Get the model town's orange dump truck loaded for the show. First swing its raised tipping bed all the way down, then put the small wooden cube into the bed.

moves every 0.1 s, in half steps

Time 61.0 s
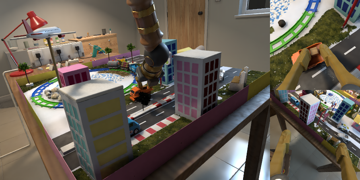C522 R620507364421552531535496594100e711440297 L503565422483569570596497526022e499460345

L497478496
L497462495502500500500
L500446490e527472503
L502432479507500503525
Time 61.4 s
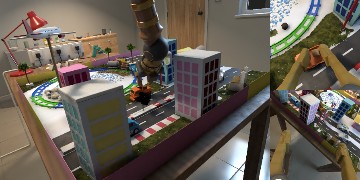C522 R620507364421552531535496594100e711440297 L503560422483569571596497526022e498457343

L507418464511500504500
L510412451518498507540
L511412443520498506530
L510422447518498507514
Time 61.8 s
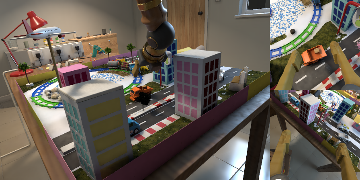C522 R620507364421552531534496594100e711440297 L505546415481562576596497526070e496447336

L509438455515500505500
L506456468e514484497
hold
hold
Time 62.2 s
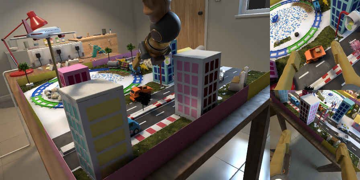C522 R620507364421552531535496594100e711440297 L506540410480558579596497526070e495442331

hold
hold
hold
hold
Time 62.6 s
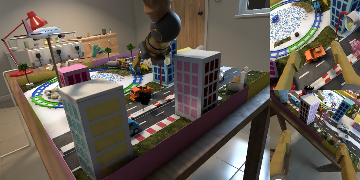C522 R620507364421552531535496594100e711440297 L506540410480558579596497526070e495442331

hold
hold
hold
hold
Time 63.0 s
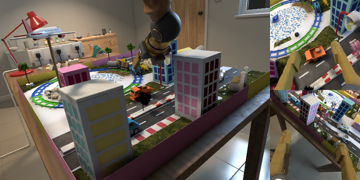C522 R620507364421552531535496594100e711440297 L506540410480558579596497526070e495442331

hold
hold
hold
hold
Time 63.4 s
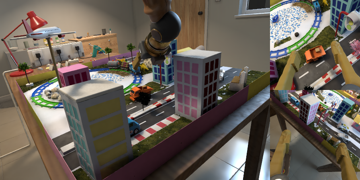C522 R620507364421552531535496594100e711440297 L506540410480558579596497526070e495442331

hold
hold
hold
hold
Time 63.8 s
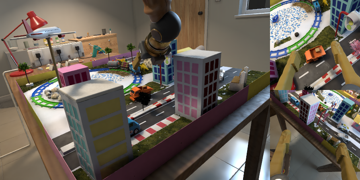C522 R620507364421552531535496594100e711440297 L506540410480558579596497526070e495442331

done
